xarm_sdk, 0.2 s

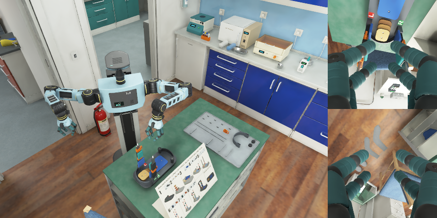R 253 -401 234, 0 0 -100, 26 97 0, 37, tips 19 -27 132, 19 27 131, -19 27 131, -19 -27 131. L 504 127 295, 21 -23 -95, 71 71 -2, 20, tips 19 19 131, 19 -17 130, -19 -16 131, -19 17 130. Base. Camera 1357 -39 1314, -72 20 -67, 27 96 -1
right.set_servo_cartesian([252.8, -400.7, 233.7, 179.8, 0.0, 165.1])
right.set_gripper_position(282)
right.move_thumb(18.6, -26.6, 131.5)
right.move_index(18.6, 26.6, 130.9)
right.move_middle(-18.6, 26.7, 131.2)
right.move_ring(-18.6, -26.8, 131.3)
left.set_servo_cartesian([503.8, 127.4, 295.2, -179.1, 18.0, 135.2])
left.set_gripper_position(151)
left.move_thumb(18.5, 18.8, 131.0)
left.move_index(18.6, -17.1, 130.4)
left.move_middle(-18.6, -16.4, 130.5)
left.move_ring(-18.6, 17.3, 130.4)
base.move(0.0, 0.0, 0.0)

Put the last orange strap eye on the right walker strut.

right.set_servo_cartesian([252.5, -401.1, 233.5, 179.9, 0.1, 165.1])
right.set_gripper_position(283)
right.move_index(18.6, 26.7, 130.8)
right.move_middle(-18.6, 26.8, 131.2)
right.move_ring(-18.6, -26.8, 131.2)
left.set_servo_cartesian([486.2, 194.7, 271.8, -179.1, 16.3, 143.7])
left.set_gripper_position(170)
left.move_thumb(18.5, 18.9, 131.6)
left.move_index(18.6, -19.6, 131.3)
left.move_middle(-18.6, -18.9, 131.4)
left.move_ring(-18.6, 19.4, 131.2)
base.move(0.0, -0.1, 0.0)
